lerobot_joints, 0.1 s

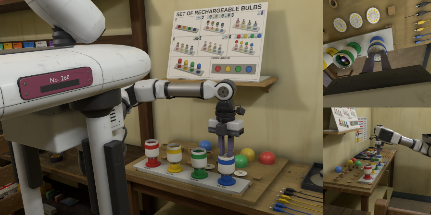R joints -35 106 84 111 73 90 -76, 661 -168 944, 0 0 -100, 0 -100 0, 20. Torso joints 574. Base. Camera -325 -634 1378, 78 58 -23, 58 -81 -6
{"j1.pos": -35.5, "j2.pos": 106.0, "j3.pos": 83.9, "j4.pos": 110.6, "j5.pos": 72.9, "j6.pos": 90.2, "j7.pos": -75.7, "grip.pos": 18, "t1.pos": 573.9, "forward.pos": 0.0, "left.pos": 0.0, "turn_left.pos": 0.0}

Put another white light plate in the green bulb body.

{"j1.pos": -35.4, "j2.pos": 106.9, "j3.pos": 82.8, "j4.pos": 109.8, "j5.pos": 71.8, "j6.pos": 91.1, "j7.pos": -75.4, "grip.pos": 24, "t1.pos": 574.0, "forward.pos": 0.0, "left.pos": 0.1, "turn_left.pos": 0.0}
